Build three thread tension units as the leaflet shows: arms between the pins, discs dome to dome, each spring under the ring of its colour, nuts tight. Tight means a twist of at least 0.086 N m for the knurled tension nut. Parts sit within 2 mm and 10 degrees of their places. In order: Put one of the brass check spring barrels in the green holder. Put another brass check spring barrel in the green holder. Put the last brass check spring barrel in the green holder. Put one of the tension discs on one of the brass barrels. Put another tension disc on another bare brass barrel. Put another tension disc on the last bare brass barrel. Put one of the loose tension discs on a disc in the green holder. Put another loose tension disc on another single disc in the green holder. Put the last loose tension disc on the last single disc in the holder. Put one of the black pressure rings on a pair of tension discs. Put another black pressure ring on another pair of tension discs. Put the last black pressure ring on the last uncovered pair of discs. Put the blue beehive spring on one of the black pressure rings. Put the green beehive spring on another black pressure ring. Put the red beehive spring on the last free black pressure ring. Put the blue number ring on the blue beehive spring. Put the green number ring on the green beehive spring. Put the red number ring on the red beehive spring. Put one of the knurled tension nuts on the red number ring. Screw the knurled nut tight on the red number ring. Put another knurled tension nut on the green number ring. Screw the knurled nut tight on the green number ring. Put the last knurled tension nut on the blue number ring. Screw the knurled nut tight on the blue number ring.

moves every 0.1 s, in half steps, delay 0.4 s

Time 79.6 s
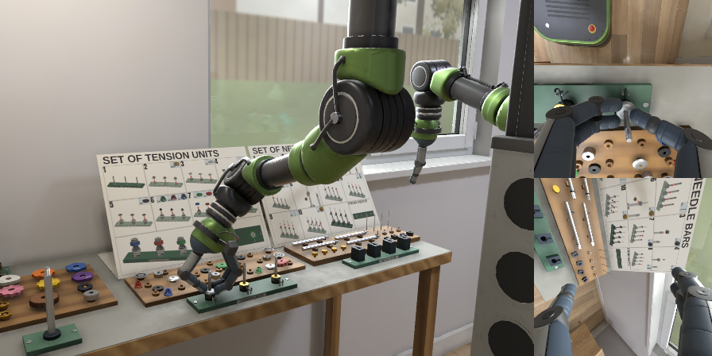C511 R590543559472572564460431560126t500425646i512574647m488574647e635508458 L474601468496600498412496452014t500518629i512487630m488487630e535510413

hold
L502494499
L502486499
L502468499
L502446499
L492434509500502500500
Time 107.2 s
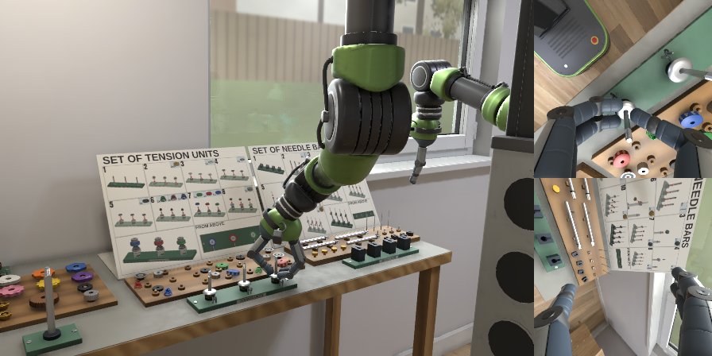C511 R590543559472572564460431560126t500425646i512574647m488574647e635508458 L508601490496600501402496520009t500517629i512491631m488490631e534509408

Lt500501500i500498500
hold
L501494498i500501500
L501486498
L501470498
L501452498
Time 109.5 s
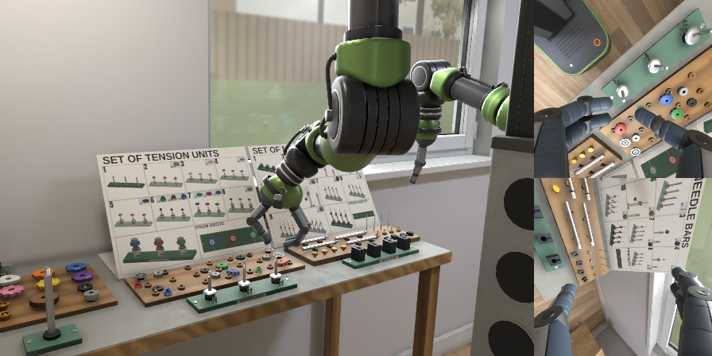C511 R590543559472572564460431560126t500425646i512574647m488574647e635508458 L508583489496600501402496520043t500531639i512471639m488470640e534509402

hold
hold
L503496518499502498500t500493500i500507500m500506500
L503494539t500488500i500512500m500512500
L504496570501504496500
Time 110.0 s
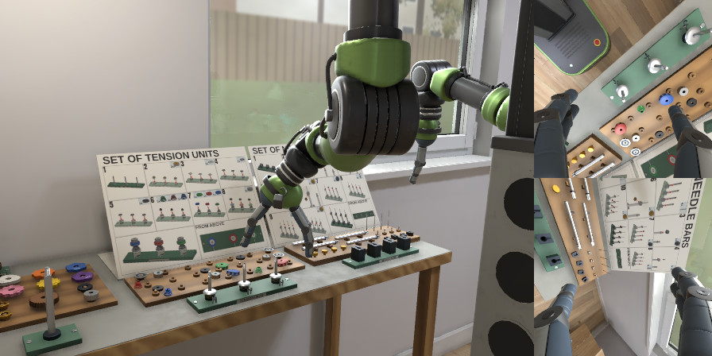C511 R590543559472572564460431560126t500425646i512574647m488574647e635508458 L508583489496600501402496520126t500575646i512427647m488427647e534509402

L505500594500506494500t500490499i500510499m500509499
L506506611500506494500t500490499i500510499m500510499
L505512617498506494500t500489500i500511500m500510500
L505522617498506494500t500489500i500512500m500511500
L506530611498506494500t500488500i500512500m500512500
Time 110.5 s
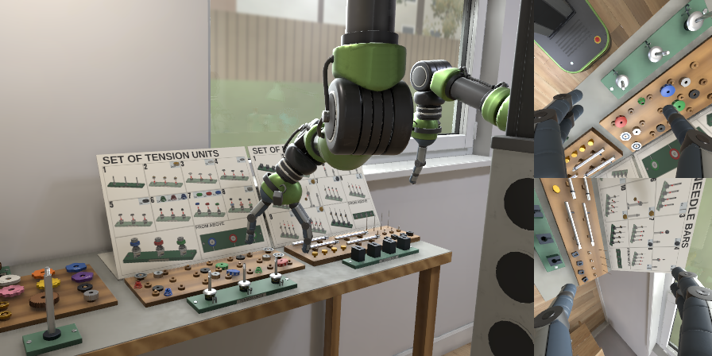C511 R590543559472572564460431560126t500425646i512574647m488574647e635508458 L508582498498600501402498522107t500563646i512439647m488439647e534509410

L506538592500504494500t500489500i500512500m500511500
L504542570501504496500t500489500i500512500m500511500
L502538541t500488500i500512500m500512500
L500530521t500488500i500512500m500512500
L500520508t500488500i500512500m500512500
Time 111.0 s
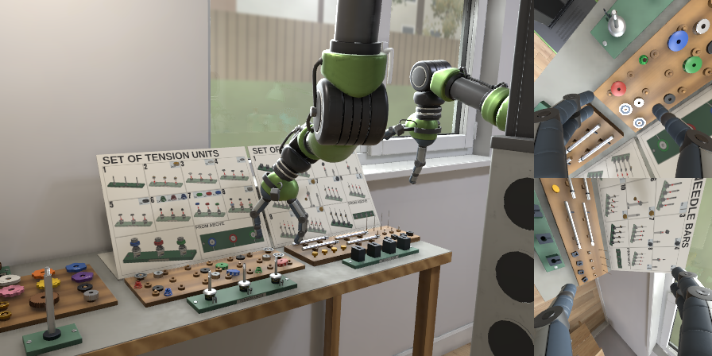C511 R590543559472572564460431560126t500425646i512574647m488574647e635508458 L510588523502600499403502526070t500545646i512458647m488456647e532508434

Lt500488500i500512500m500512500
Lt500488500i500511500m500512500
L501500498t500496499i500503499m500504499
Lt500497500i500503500m500503500
Lt500498499i500502499m500502499
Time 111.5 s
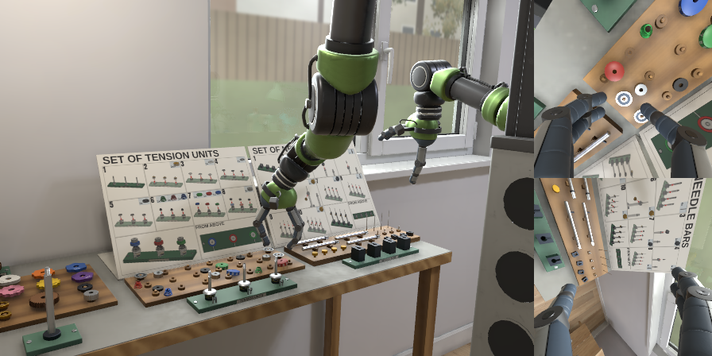C511 R590543559472572564460431560126t500425646i512574647m488574647e635508458 L510593527503600499404503527040t500529646i512473647m488471647e531506442

Lt500494499i500504499m500504499
Lt500499500i500501500m500501500
L499504498t500497500i500502500m500502500
L499508498t500501501i500500501
L499512498t500498500i500501500
L499514498499500498500t500501500i500500501
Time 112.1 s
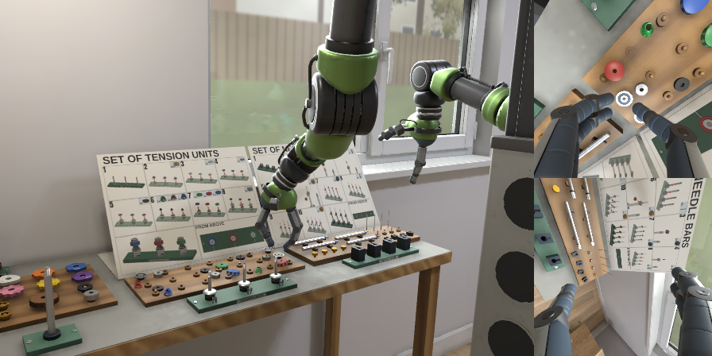C511 R590543559472572564460431560126t500425646i512574647m488574647e635508458 L510594527503600500404503527023t500520645i512480646m488479646e531506442

L499514498
L501514498
L501512498
L502512499
L500508500
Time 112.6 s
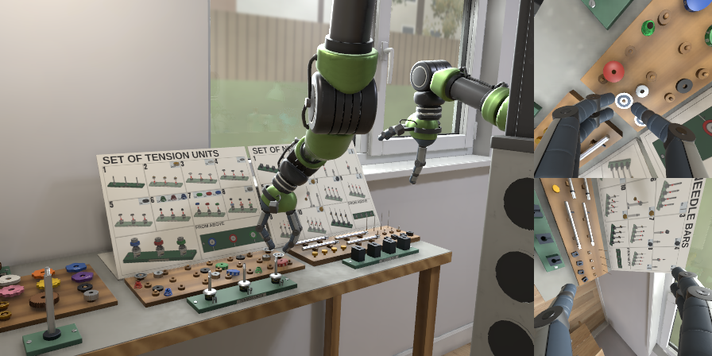C511 R590543559472572564460431560126t500425646i512574647m488574647e635508458 L510596527504600499404504527023t500520645i512480647m488480646e531505443

L500504500
hold
hold
hold
Lt500496500i500506499m500504500
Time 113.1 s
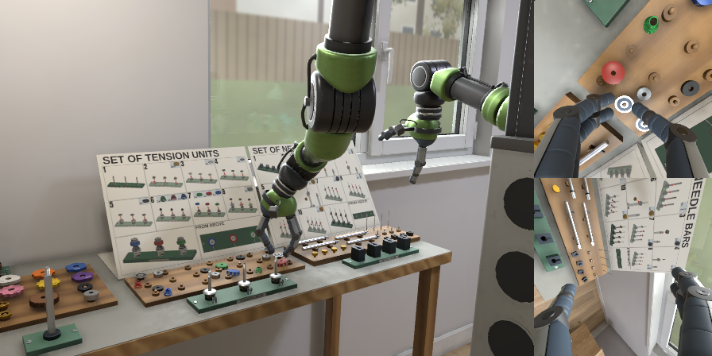C511 R590543559472572564460431560126t500425646i512574647m488574647e635508458 L510598527504600499404504527023t500521645i512481647m488480646e531505445

hold
Lt500496500
Lt500496500i500505500m500504500
Lt500496500i500504500m500504500
Lt500496500i500504500
Lt500496500i500505500m500504500
Lt500496500i500505500m500504500
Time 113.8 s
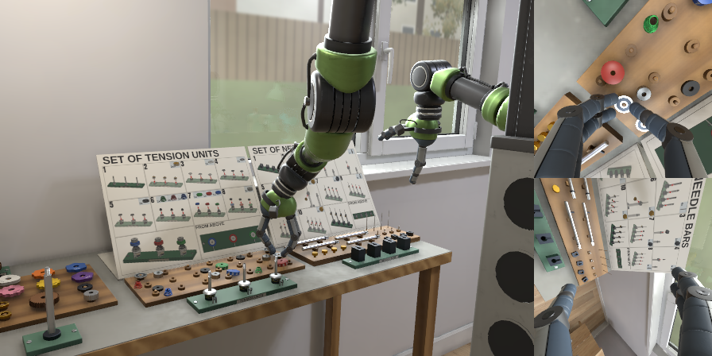C511 R590543559472572564460431560126t500425646i512574647m488574647e635508458 L510598527504600499404504527014t500517645i512486646m488484646e531505445

Lt500496500i500505500m500504500
Lt500501500i500506499m500504500
Lt500498499i500503498m500501499
L499500498t500495497i500505497m500503498
L499496498t500494498
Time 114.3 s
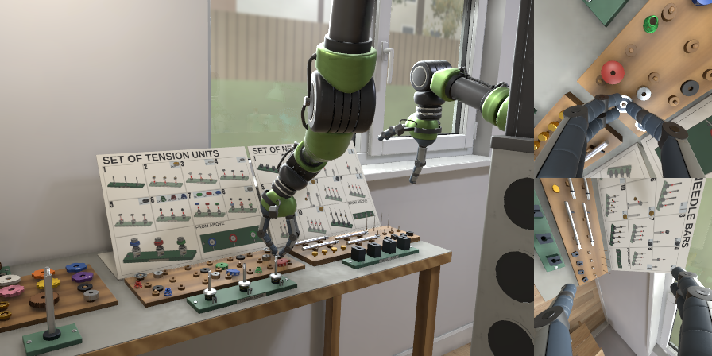C511 R590543559472572564460431560126t500425646i512574647m488574647e635508458 L510598527504600499404504527005t500512646i512491647m488489647e531505445

L499492498
L499486498
L499474498
L499462490
L498448473500498500500
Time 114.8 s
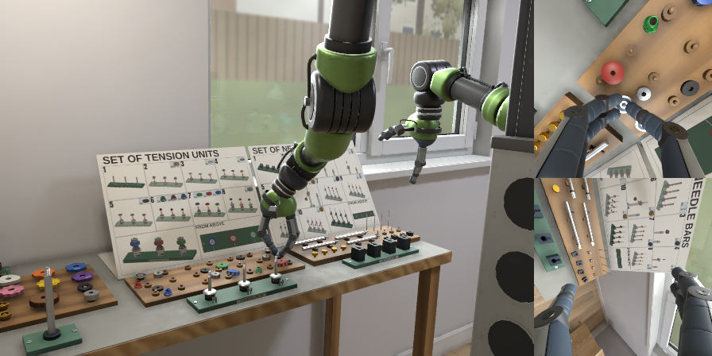C511 R590543559472572564460431560126t500425646i512574647m488574647e635508458 L510598527504600499404504527005t500512645i512491647m488490646e531505444

L497442447500496500500
L493442412500494500500
L493450383500494500500
L491462365500492500500
L491474363
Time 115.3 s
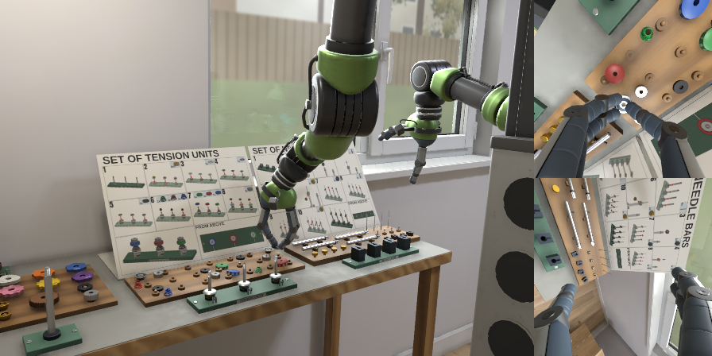C511 R590543559472572564460431560126t500425646i512574647m488574647e635508458 L510590524504600499404504526005t500512645i512491647m488490646e531507438

L490486376498494501500
L493496398498494501500
L496502428
L498504452
hold
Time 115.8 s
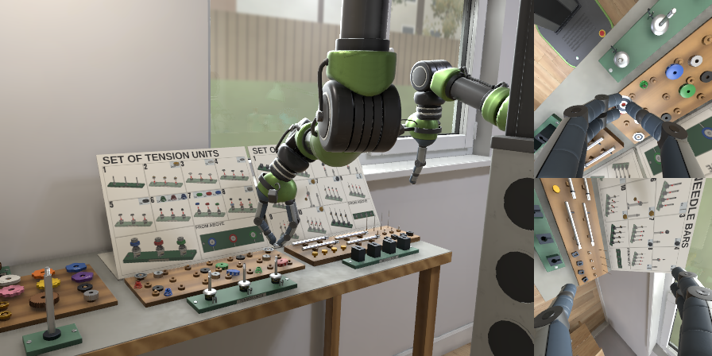C511 R590543559472572564460431560126t500425646i512574647m488574647e635508458 L508583500504600500402504522005t500512645i512491647m488490646e534510412

hold
hold
hold
hold
hold
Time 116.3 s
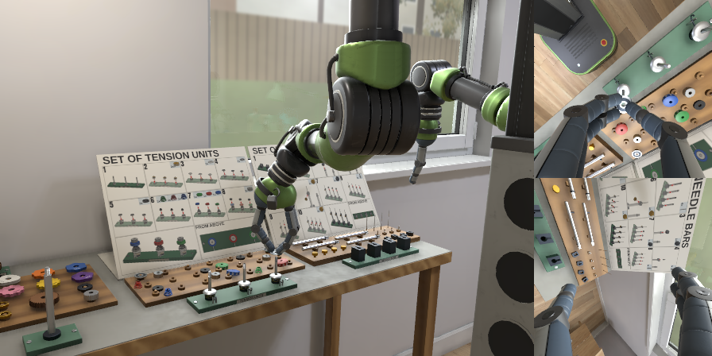C511 R590543559472572564460431560126t500425646i512574647m488574647e635508458 L507584490504600499402504520005t500512645i512491647m488490646e535509404

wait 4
L501502496
L503504495
L503510495
L503512497499500502500
L504514499497500509500
L504514501493500512500
L504512501495500512500
L502512499495500504500
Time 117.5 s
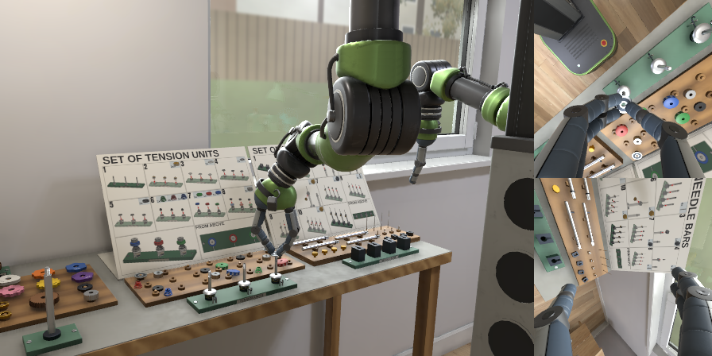C511 R590543559472572564460431560126t500425646i512574647m488574647e635508458 L507585490503600499402504520005t500512645i512491647m488490646e535509404

L498506499495500491500
L495504497498500480500
L494502495508500479500
L496502495519500488500
L502502493520500504500
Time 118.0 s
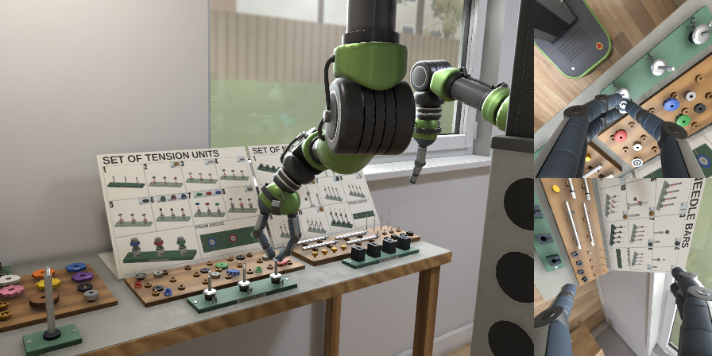C511 R590543559472572564460431560126t500425646i512574647m488574647e635508458 L507588490499600495402500520005t500512645i512491647m488490646e534509406

L505500494513500517500
L506500498496500520500
L504502501485500513500
L501506502488500501500
L498510501497500490500
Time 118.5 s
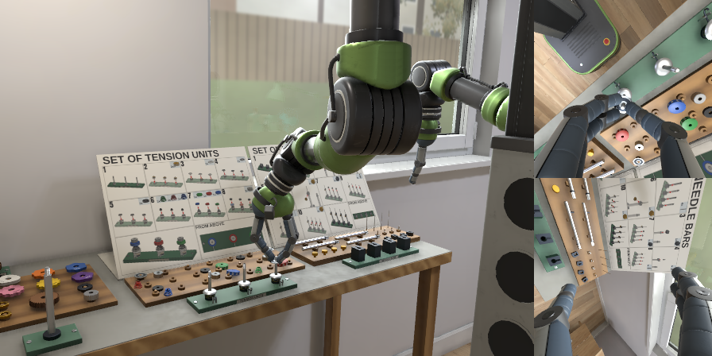C511 R590543559472572564460431560126t500425646i512574647m488574647e635508458 L507588489506600503402505520005t500512645i512490647m488489646e535509402

L499512498
L499512496
L501512498
L499512498
L499514498
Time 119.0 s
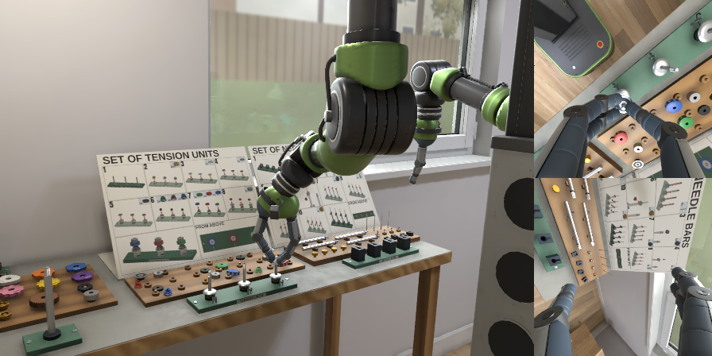C511 R590543559472572564460431560126t500425646i512574647m488574647e635508458 L507589490501600498402502520005t500512645i512490647m488489646e535509405

L499514498
L501514498
L501512498
L501512498
L501512498
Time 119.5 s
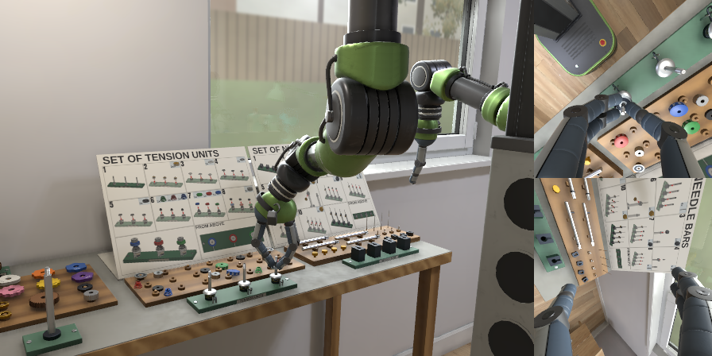C511 R590543559472572564460431560126t500425646i512574647m488574647e635508458 L507592490503600499402503520005t500512645i512490647m488489646e535509405

hold
hold
hold
hold
Li500505498m500503499
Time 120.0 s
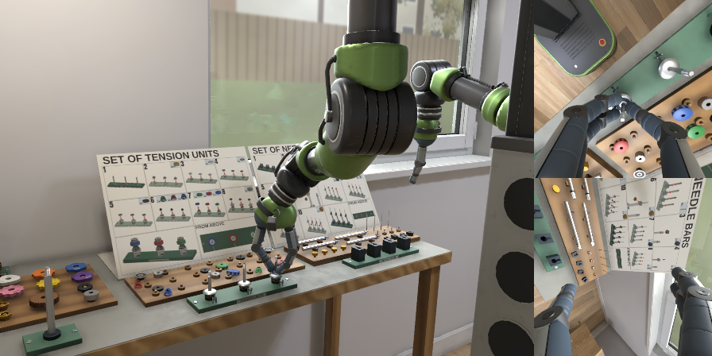C511 R590543559472572564460431560126t500425646i512574647m488574647e635508458 L507595490503600499402503520005t500512645i512490647m488489646e535509406

Lt500500499i500501499m500499500
Lt500506500i500494500m500494500
Lt500509501i500490500m500491501
Lt500509501i500490500m500492500
Lt500507500
Lt500503500m500498500
Lt500501500i500499500
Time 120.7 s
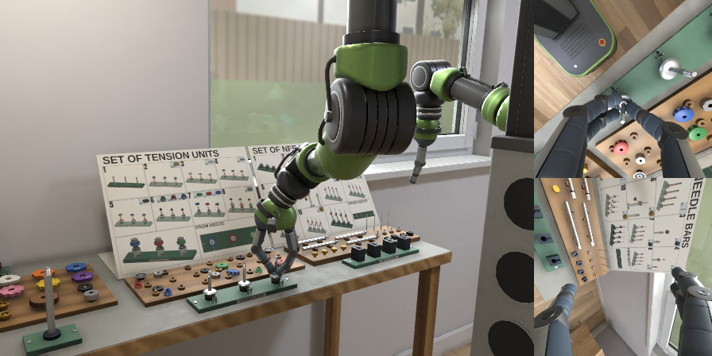C511 R590543559472572564460431560126t500425646i512574647m488574647e635508458 L507595489503600499402503520009t500514645i512488646m488487646e535509406

L500496500t500499500
L500488500
L500472500
L499448498
L497434509
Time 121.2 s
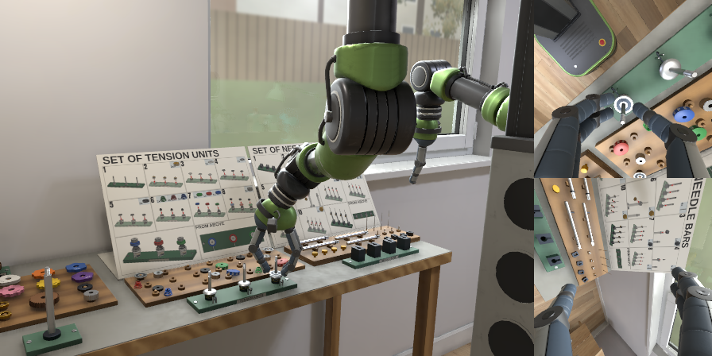C511 R590543559472572564460431560126t500425646i512574647m488574647e635508458 L507595489503600499402503520024t500522646i512480646m488480647e535509406

L494442543
L493462581
L493482611
L493496623
L492504628
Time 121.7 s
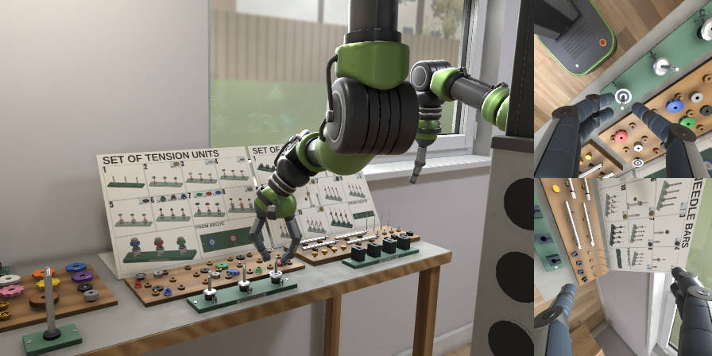C511 R590543559472572564460431560126t500425646i512574647m488574647e635508458 L507585493503600499402503520024t500521645i512480646m488480647e535509406

L490510630
L492516628
L492522621
L493528602
L494532579502498499500
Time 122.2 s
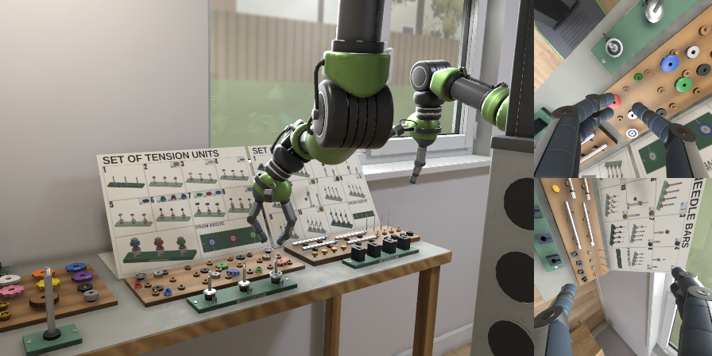C511 R590543559472572564460431560126t500425646i512574647m488574647e635508458 L505585515503600499402503520024t500521645i512480646m488480647e532509429

L496530549
L499526525
hold
hold
L500500500
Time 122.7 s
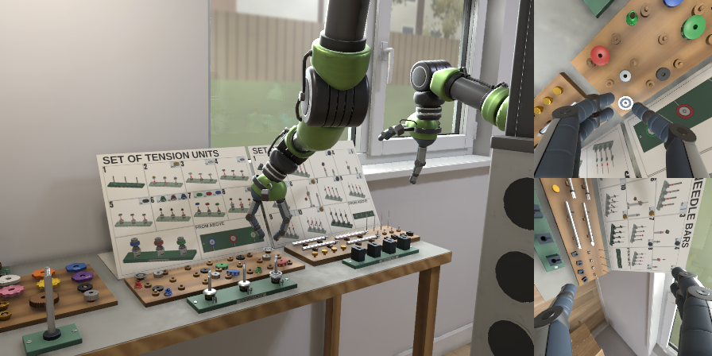C511 R590543559472572564460431560126t500425646i512574647m488574647e635508458 L504591535503600499402504519024t500521645i512480646m488480647e529502453

hold
hold
hold
hold
L499500498
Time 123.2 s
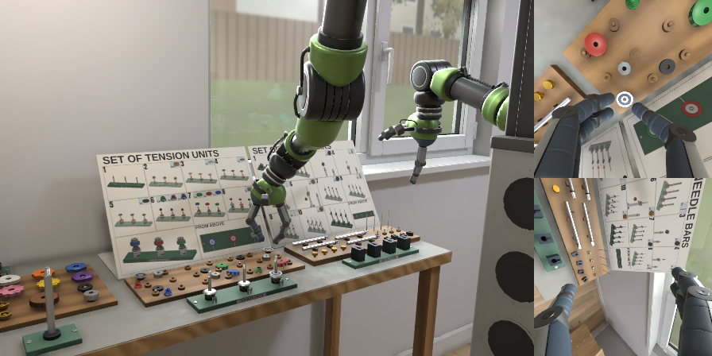C511 R590543559472572564460431560126t500425646i512574647m488574647e635508458 L504593537504600499402504519024t500521645i512480646m488480647e528501456

L499504498
L499510498
L499512498500502500500
L501514498
L501514498
L501514498
L499514498
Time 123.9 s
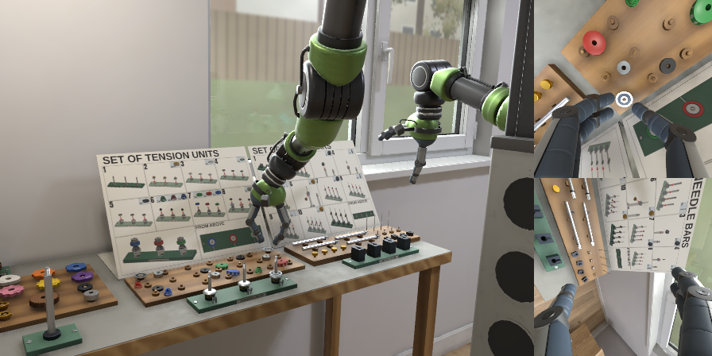C511 R590543559472572564460431560126t500425646i512574647m488574647e635508458 L503595537503600499402504519024t500521645i512480646m488480647e528500457

L499512498
L499508498
hold
hold
hold
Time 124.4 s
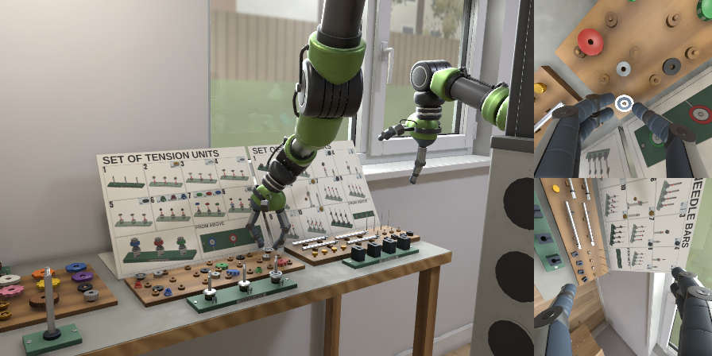C511 R590543559472572564460431560126t500425646i512574647m488574647e635508458 L503598537504600499402504520024t500521645i512480646m488480647e528499459

Lt500498500i500502500m500503500
Lt500495500i500505500m500505500
Lm500505500
Lt500495500i500505500m500505500
Lt500495500i500505500m500505500
Lt500495500i500505500m500505500
Lt500495500i500505500m500501500
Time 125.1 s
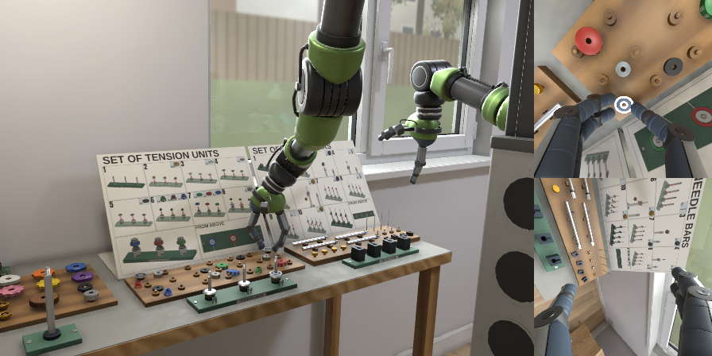C511 R590543559472572564460431560126t500425646i512574647m488574647e635508458 L503598537503600499402504520016t500517646i512484647m488484647e528499459

Lt500495500i500505500
Lt500499500i500505500
L501500498i500505500
L501498498t500497499i500502499m500502499
L501496498t500494498i500504498m500504499
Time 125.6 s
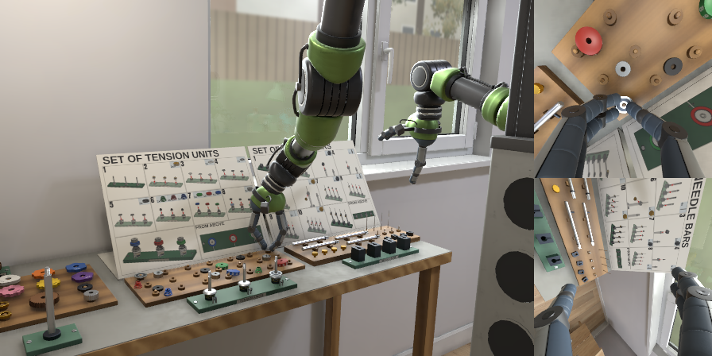C511 R590543559472572564460431560126t500425646i512574647m488574647e635508458 L503598537503600499402503520006t500512646i512490647m488488647e528499459

L499492498t500492497i500504497m500505498
L499482498
L499470496t500493497
L497456482
L493448461
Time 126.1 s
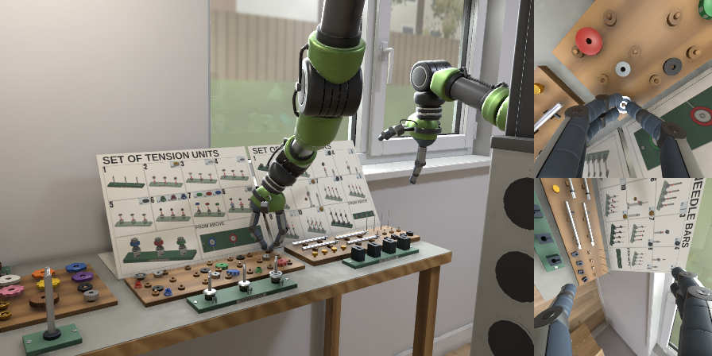C511 R590543559472572564460431560126t500425646i512574647m488574647e635508458 L503598537503600499402504520005t500512646i512491647m488489646e528499459

L485448427
L478452398
L474460376
L471468365
L470476363
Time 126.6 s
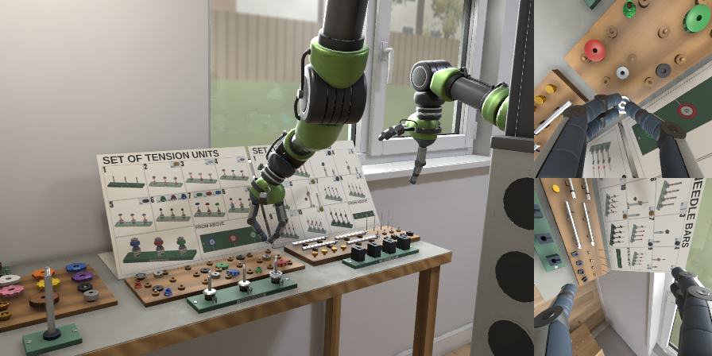C511 R590543559472572564460431560126t500425646i512574647m488574647e635508458 L502589530503600499402503520005t500511645i512490647m488488647e529504448

L469484361
L469488361
L471492360
L473496374
L478498392
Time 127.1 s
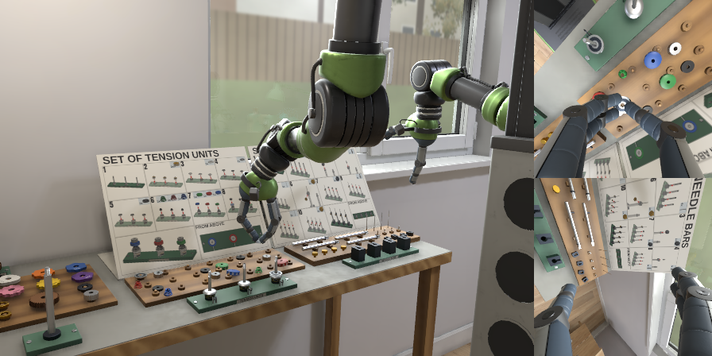C511 R590543559472572564460431560126t500425646i512574647m488574647e635508458 L496584507504600500402504520004t500511645i512490647m488488647e532509421

L483502420
L489504443
L494504466
hold
hold
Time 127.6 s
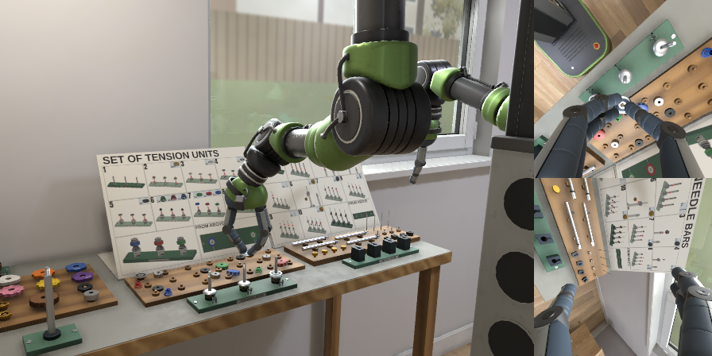C511 R590543559472572564460431560126t500425646i512574647m488574647e635508458 L491583483504600500402504520004t500511645i512490647m488488647e539508402

hold
hold
hold
L501502498
L501504496
L501508496
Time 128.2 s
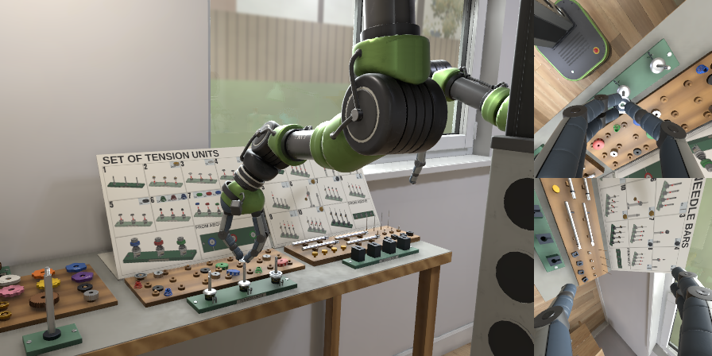C511 R590543559472572564460431560126t500425646i512574647m488574647e635508458 L490584479504600499402504520004t500511645i512490647m488488647e541508399

L501512498499498504500
L504514499495498510500
L504514501493500512500
L504512501495500510500
L500510500497500503500
L498508499495500489500
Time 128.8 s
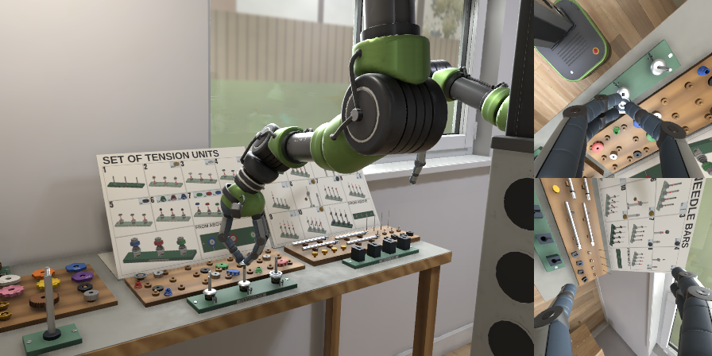C511 R590543559472572564460431560126t500425646i512574647m488574647e635508458 L490586479501600498402501519004t500511645i512490647m488488647e540508399

L496504499498500480500
L495502497509500481500
L498502494520500490500
L502502493521500506500
L505500494511500517500
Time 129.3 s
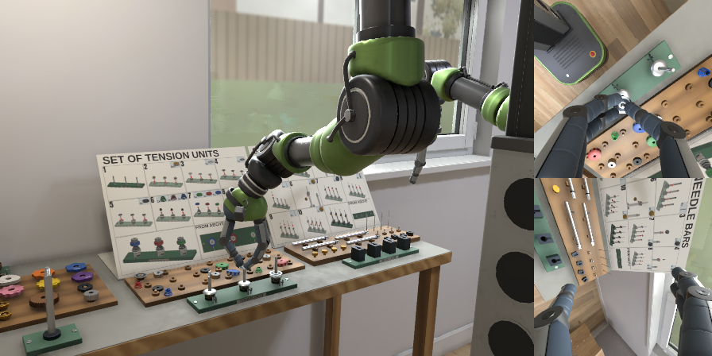C511 R590543559472572564460431560126t500425646i512574647m488574647e635508458 L490588479504600495402505520004t500511645i512490647m488488647e539508402

L506500498495500518500
L505502503485500513500
L501506502489500499500
L498510501498500492500
L498512499503500491500
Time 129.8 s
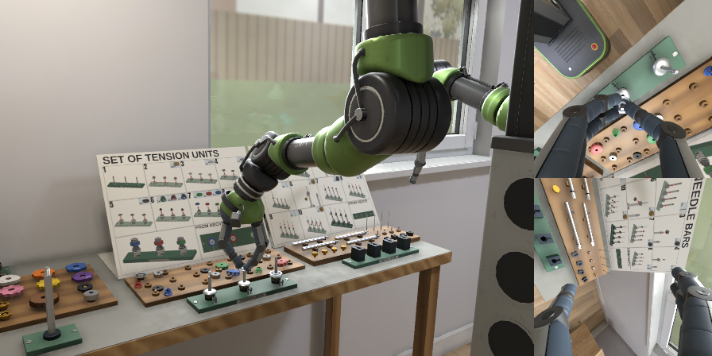C511 R590543559472572564460431560126t500425646i512574647m488574647e635508458 L490588478500600502402499520004t500510645i512490647m488488647e541508398

L499512498
L501512498
L501514498
L501514498
L501514498
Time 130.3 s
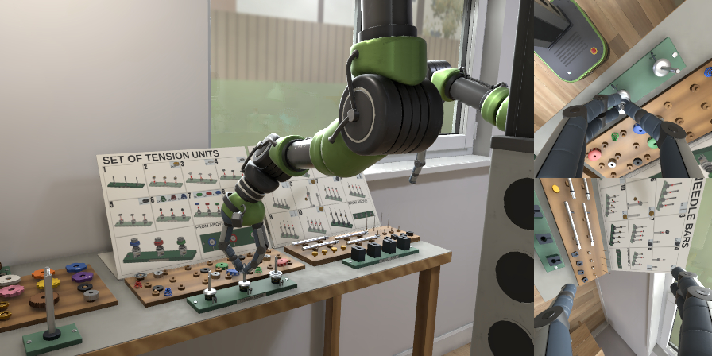C511 R590543559472572564460431560126t500425646i512574647m488574647e635508458 L490590479503600499402503520004t500510645i512490647m488488647e540508400

L502512499
L502512499
L500512500
L499512498
hold
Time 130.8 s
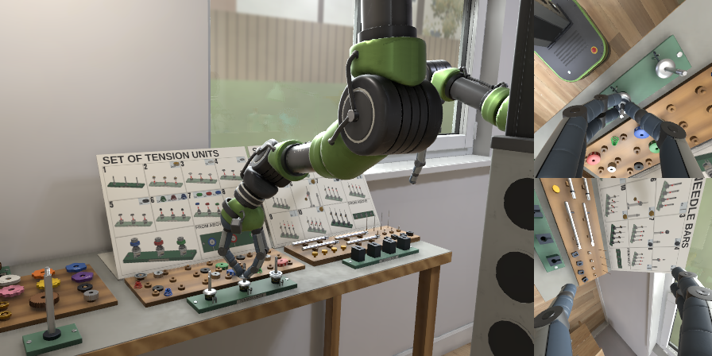C511 R590543559472572564460431560126t500425646i512574647m488574647e635508458 L490593478503600500402503520004t500510645i512490647m488488647e540508401

L501504498
hold
hold
Lt500495498i500505498
Lt500500499i500500499m500500499
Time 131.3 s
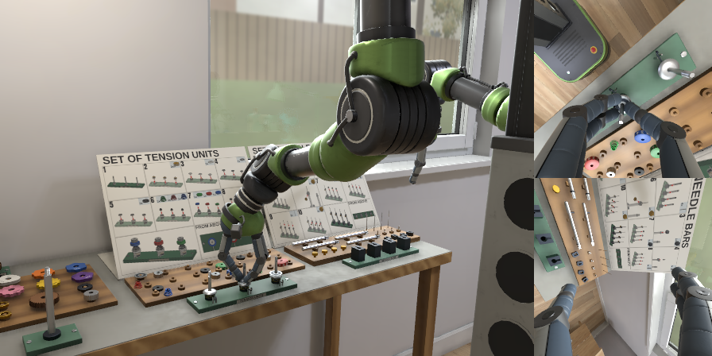C511 R590543559472572564460431560126t500425646i512574647m488574647e635508458 L490595478503600500402503520004t500510645i512490647m488488647e540508402

Lt500507500i500494500m500495500
Lt500510500i500491500m500493500
Lt500511501i500490500m500492500
Li500494500m500495500
Lt500503500m500498500
hold
L500496500t500499500
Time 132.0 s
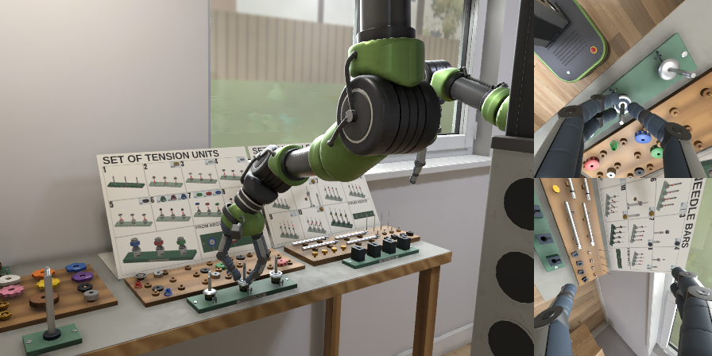C511 R590543559472572564460431560126t500425646i512574647m488574647e635508458 L490595478503600500402503520019t500519645i512483647m488482646e540508402

L500486500
L499468498
L499446498
L485434500500498500500
L452444508500492500500
L415464517500488500500
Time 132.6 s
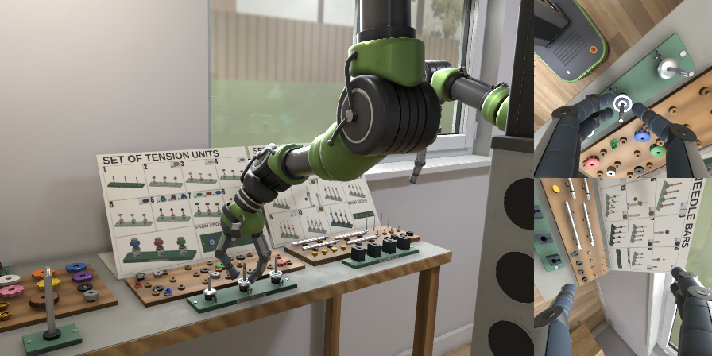C511 R590543559472572564460431560126t500425646i512574647m488574647e635508458 L490592479503600500402503520023t500521645i512480646m488480646e540508401

L388482525500486500500
L376494526500486500500
L372500525500488500500
L372506525500488500500
L372508525498488501500
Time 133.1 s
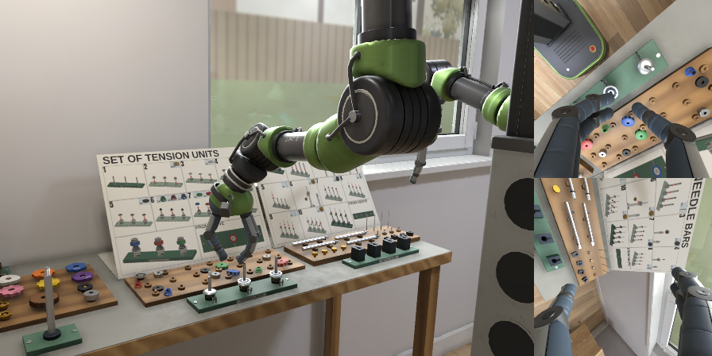C511 R590543559472572564460431560126t500425646i512574647m488574647e635508458 L477584481503600500401503514023t500521645i512480646m488480646e539509406

L374512525499488502500
L374516525499488502500
L382522522501488502500
L397528520501490502500
L423530514501492502500
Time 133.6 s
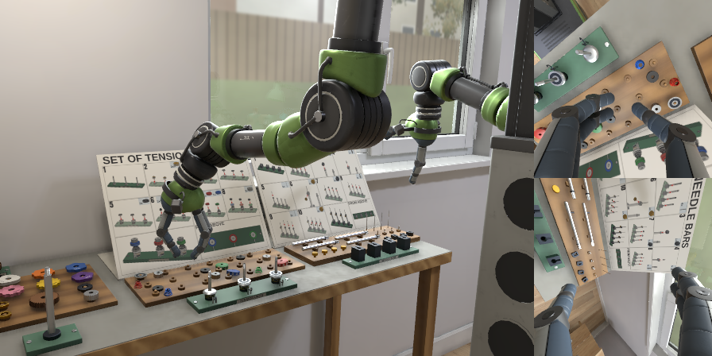C511 R590543559472572564460431560126t500425646i512574647m488574647e635508458 L451586487504600500400504505023t500521645i512480646m488480646e526509424

L450528508501494502500
L476522503
L492514500
hold
hold
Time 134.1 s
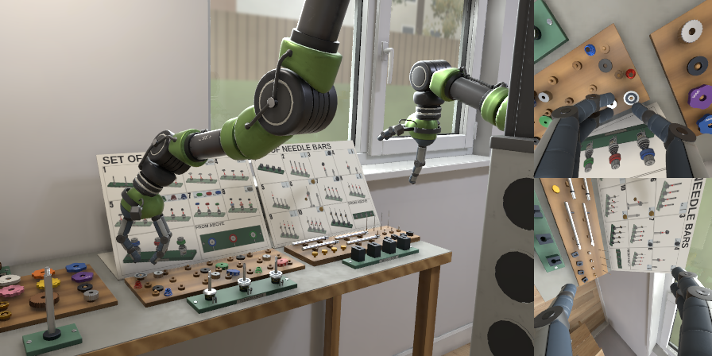C511 R590543559472572564460431560126t500425646i512574647m488574647e635508458 L434592491504600500400504499023t500521645i512480646m488480646e510504436

hold
hold
hold
hold
hold
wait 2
